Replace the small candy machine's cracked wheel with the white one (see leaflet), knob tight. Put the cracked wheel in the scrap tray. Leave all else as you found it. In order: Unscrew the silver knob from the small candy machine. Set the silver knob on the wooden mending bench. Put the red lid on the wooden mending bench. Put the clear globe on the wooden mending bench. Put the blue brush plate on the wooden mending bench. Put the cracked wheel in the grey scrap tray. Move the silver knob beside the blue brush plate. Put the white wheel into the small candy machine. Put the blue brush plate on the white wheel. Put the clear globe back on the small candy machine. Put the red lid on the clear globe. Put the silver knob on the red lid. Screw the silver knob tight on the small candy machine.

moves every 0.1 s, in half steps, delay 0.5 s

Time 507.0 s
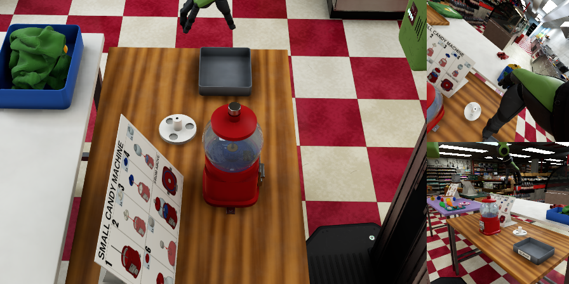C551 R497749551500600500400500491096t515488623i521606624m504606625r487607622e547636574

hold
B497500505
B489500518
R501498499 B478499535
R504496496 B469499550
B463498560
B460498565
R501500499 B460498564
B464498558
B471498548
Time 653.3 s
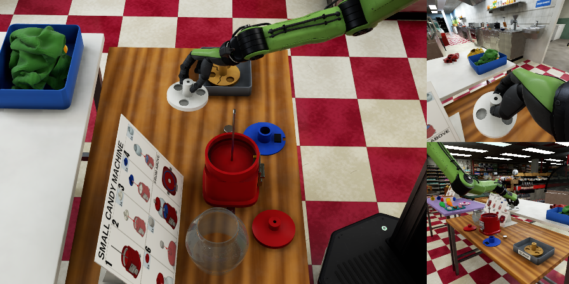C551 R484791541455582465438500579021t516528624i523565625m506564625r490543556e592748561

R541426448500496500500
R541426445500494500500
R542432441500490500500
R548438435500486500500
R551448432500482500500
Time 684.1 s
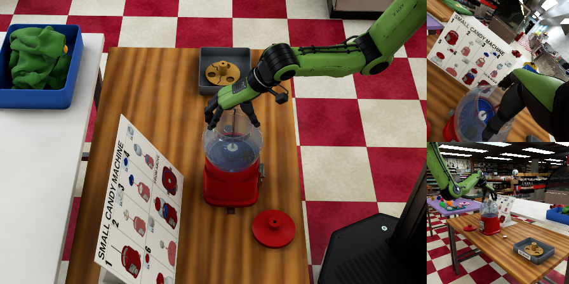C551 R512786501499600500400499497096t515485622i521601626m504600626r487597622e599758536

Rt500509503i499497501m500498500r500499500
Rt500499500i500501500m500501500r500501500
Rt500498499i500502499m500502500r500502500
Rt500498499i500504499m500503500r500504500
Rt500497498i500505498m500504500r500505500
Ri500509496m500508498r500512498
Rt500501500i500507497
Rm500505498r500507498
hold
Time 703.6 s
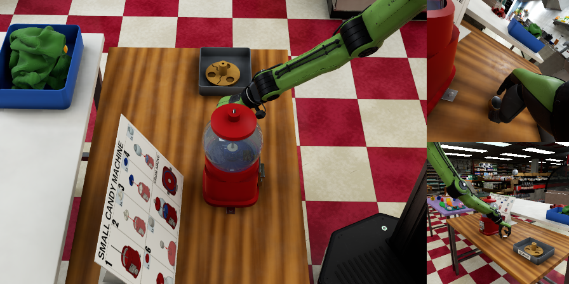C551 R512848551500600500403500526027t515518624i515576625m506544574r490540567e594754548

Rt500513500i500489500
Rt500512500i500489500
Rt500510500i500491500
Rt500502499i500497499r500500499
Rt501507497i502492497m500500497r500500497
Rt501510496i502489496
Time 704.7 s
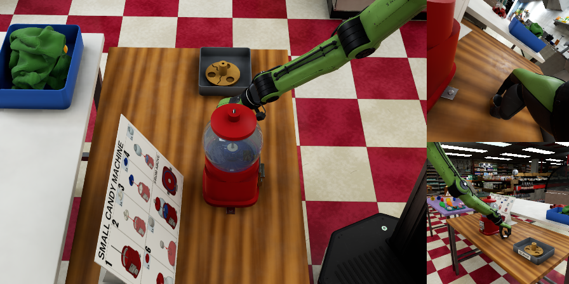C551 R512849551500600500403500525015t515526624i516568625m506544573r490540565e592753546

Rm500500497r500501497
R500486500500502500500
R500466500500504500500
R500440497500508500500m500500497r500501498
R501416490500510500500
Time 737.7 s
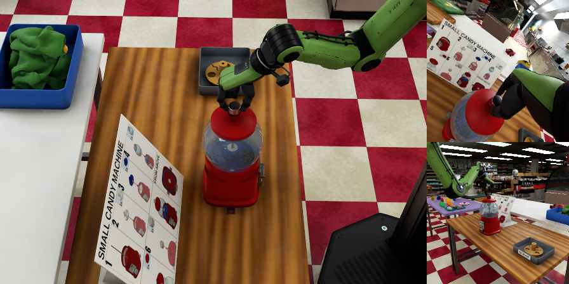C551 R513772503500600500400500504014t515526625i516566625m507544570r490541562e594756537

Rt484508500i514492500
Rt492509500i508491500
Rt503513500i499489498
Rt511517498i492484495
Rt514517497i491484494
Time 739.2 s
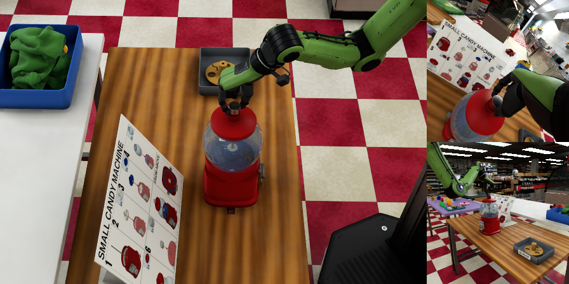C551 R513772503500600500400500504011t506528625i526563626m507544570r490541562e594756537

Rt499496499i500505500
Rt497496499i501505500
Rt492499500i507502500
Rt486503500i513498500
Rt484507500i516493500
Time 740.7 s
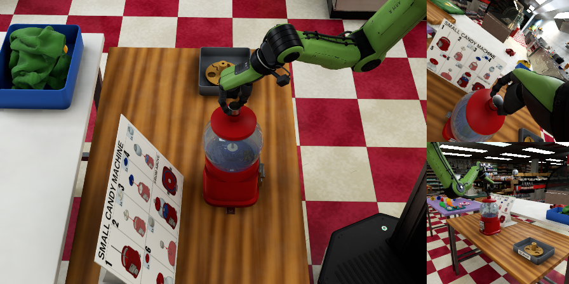C551 R513772503500600500400500505004t499533624i530560625m507544570r490541562e594756537

Rt514518494i494484494
Rt513519494i495483494
Ri497483494
Rt503500499i496502499
Rt501497499i499504500
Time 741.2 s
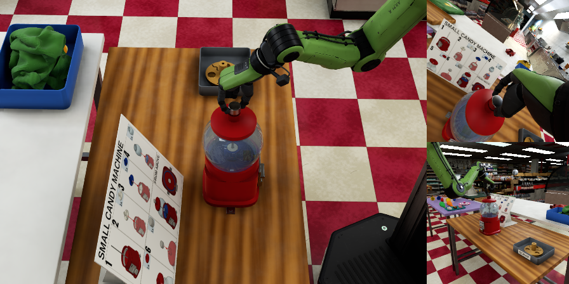C551 R513772503500600500400500504011t506528625i524564625m507544570r490541562e594756537

Rt500496499i500505500
Rt496498500i504503500
Rt489501500i510499500
Rt484506500i515495500
Rt485508500i514492500
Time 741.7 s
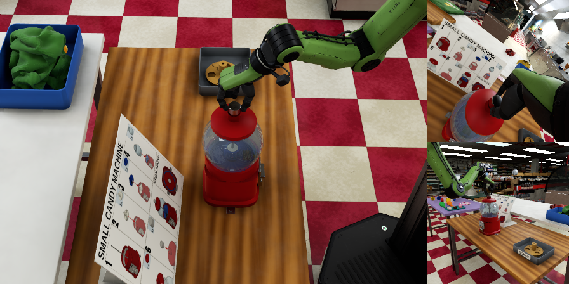C551 R513772503500600500400500504015t515526625i515567625m507544570r490541562e594756537

Rt493510500i506491499
Rt505513500i497487498
Rt513517498i491484495
Rt517512499
hold
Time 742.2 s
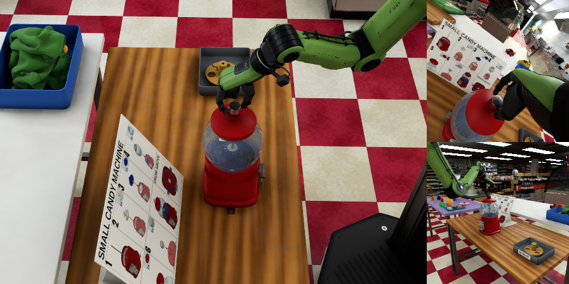C551 R513772503500600500400500505016t502525624i528568625m507544570r490541562e594756537

Rt515512498i493487495
Rt514514497i492487495
Rt515515496i492486494
Rt515516495i493486494
Rt514518494i494485494
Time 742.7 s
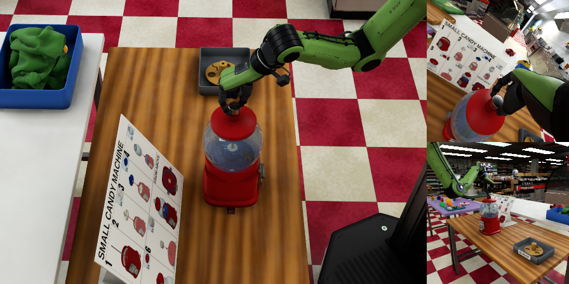C551 R513772503500600500400500505005t500532625i530560625m507544570r490541562e594756537

Rt513519494i495484494
Ri496483494
Rt503501499i496501500
Rt500498499i498503500
Rt500496499i500505500
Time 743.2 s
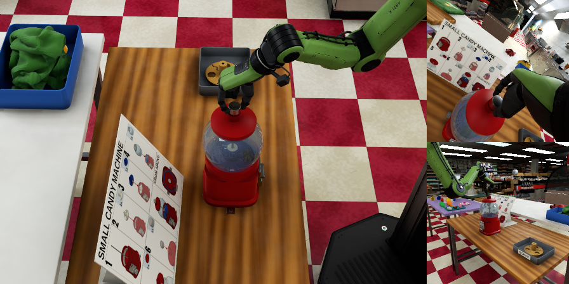C551 R513772503500600500400500504013t508527625i523565625m507544570r490541562e594756537

Rt497497500i502503500
Rt491499500i508501500
Rt486504500i514496500
Rt484508500i515493500
Rt490509500i510492500
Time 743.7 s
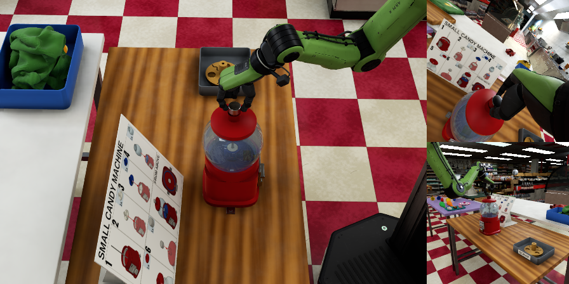C551 R513772503500600500400500504017t515524625i515568625m507544570r490541562e594756537

Rt500512499i500489498
Rt510516499i493485496
Rt514517497i491483494
Rt516511499i493487495
Ri493487495
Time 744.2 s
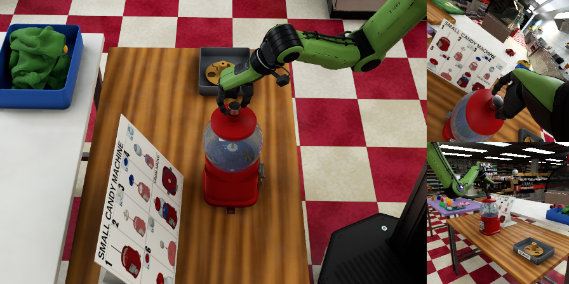C551 R513772503500600500400500505016t501525625i529567626m507544570r490541562e594756537

Rt516512498i492487495
Rt515514496i492487494
Rt515516495i492486494
Rt514517494i493485493
Rt513519494i494484494
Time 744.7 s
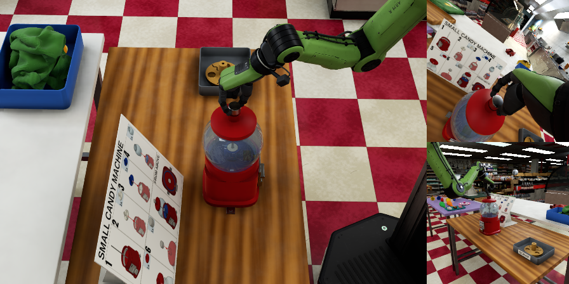C551 R513772503500600500400500505006t501532625i530560625m507544570r490541562e594756537

Rt512520494i496483494
hold
Rt502500499i497502500
Rt500496499i499505500
Rt499496499
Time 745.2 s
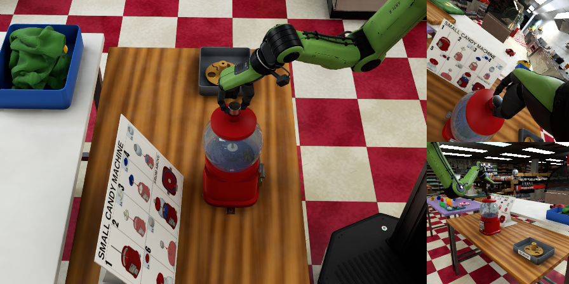C551 R513772503500600500400500504013t508527625i522565625m507544570r490541562e594756537

Rt494498500i505502500
Rt487502500i511498500
Rt483507500i515494500
Rt486509500i513492500
Rt496510500i505491499
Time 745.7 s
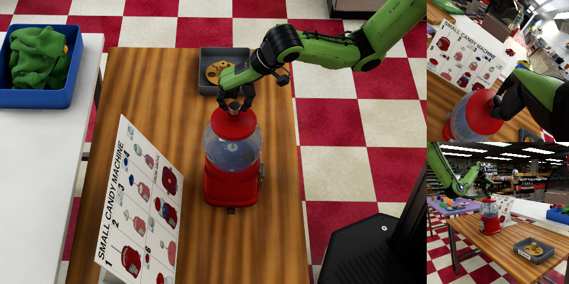C551 R513772503500600500400500504018t515523624i515569625m507544570r490541562e594756537

Rt507514499i496487497
Rt514517498i491483495
Rt516512499i492487496
hold
Rt515512498i492487494
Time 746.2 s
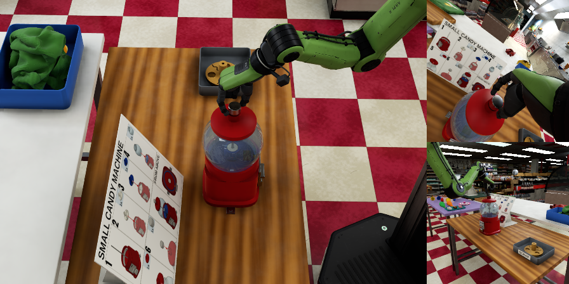C551 R513772503500600500400500505011t497528625i532564625m507544570r490541562e594756537

Rt515513497
Rt515514496i492486494
Rt516516495i493485494
Rt515517494i493485494
Rt514519494
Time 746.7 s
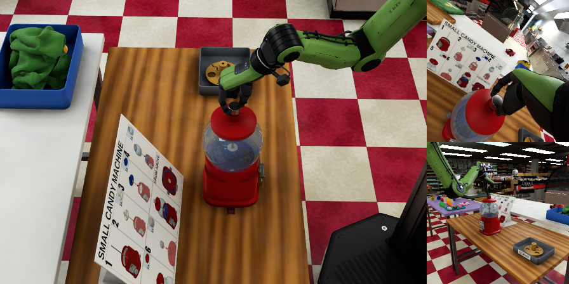C551 R513772503500600500400500505006t501531625i529561626m507544570r490541562e594756537

Ri497483494
Rt503501499i497501499
Rt501498499i499503500
Rt499496499i500505500
Rt496497500i503503500
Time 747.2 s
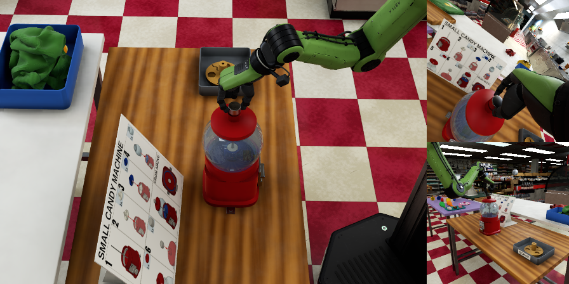C551 R513772503500600500400500504014t510526625i519566625m507544570r490541562e594756537

Rt490500500i509500500
Rt485505500i515495500
Rt485509500i515492500
Rt492509500i508491499
Rt502512500i498488498
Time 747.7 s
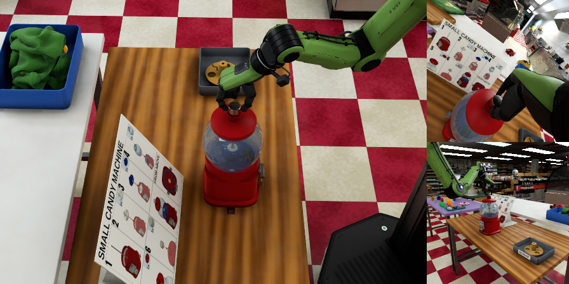C551 R513772503500600500400500505019t515523624i515570625m507544570r490541562e594756537

Rt511516499i492484496
Rt514517498i491484495
Rt516512499i493487496
Rt515512498i492487495
Rt516512497i492487494
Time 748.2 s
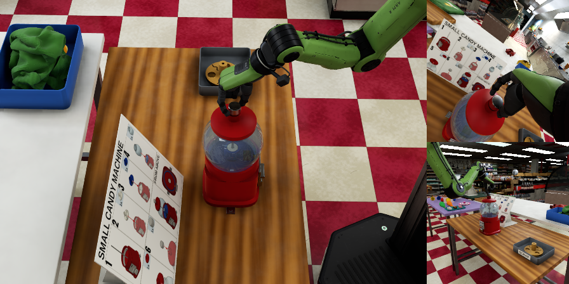C551 R513772503500600500400500505008t497530624i532562625m507544570r490541562e594756537

Rt516514496i492486494
Rt515516495i492486493
Rt515517495
Rt514519494i494484494
hold
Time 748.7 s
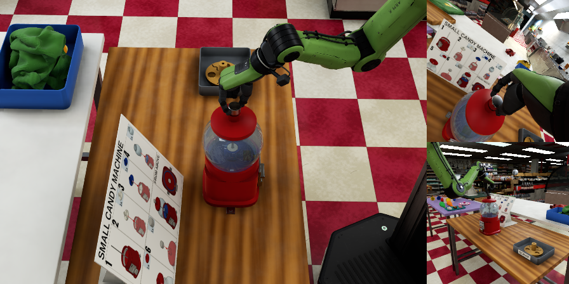C551 R513772503500600500400500505007t502531625i528561626m507544570r490541562e594756537

Rt510520494
Rt501499499i498502500
Rt499496499i499505500
Rt497496499i501504500
Rt493499500i507502500
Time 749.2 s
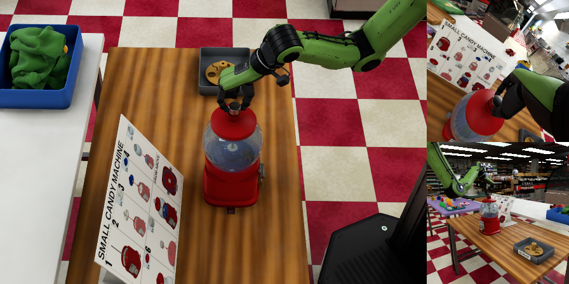C551 R513772503500600500400500504014t512526625i518566625m507544570r490541562e594756537

Rt487503500i513497500
Rt484507500i516493500
Rt488509500i511492500
Rt497511500i502490499
Rt508515499i494486496
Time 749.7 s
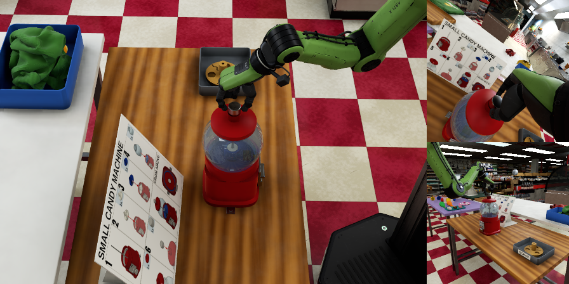C551 R513772503500600500400500505020t514522624i516571625m507544570r490541562e594756537

Rt514517497i491483494
Rt516512499i492487495
hold
Rt515512498i492487495
Rt515513496
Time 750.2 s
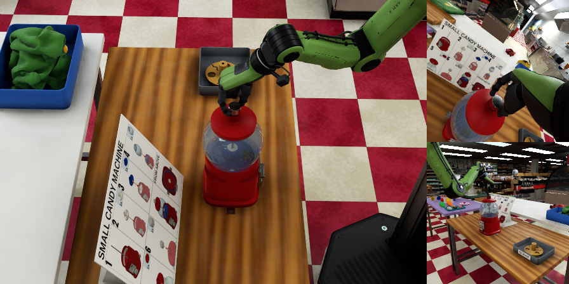C551 R513772503500600500400500505006t498532625i531561625m507544570r490541562e594756537

Rt516515496i493486494
Rt516516495i493485494
Rt515518495i493485494
Rt513519494
Rt511520493
